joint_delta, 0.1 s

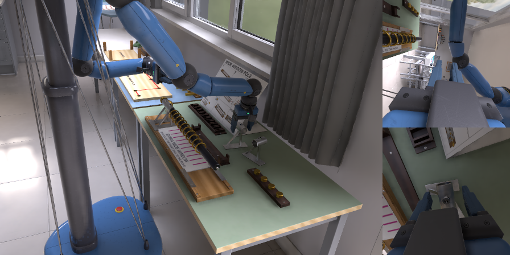R joints -2 30 51 15 -80 -84, 611 -142 95, 3 25 -97, 99 -11 0, 70. L joints 13 -22 111 90 -91 -1, 334 44 294, 20 -98 0, 0 0 100, 22. Torso joints 763. Base. Camera -132 -1263 781, 36 81 -46, 92 -38 4

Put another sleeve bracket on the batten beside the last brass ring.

R500500499500502500460 B500500500
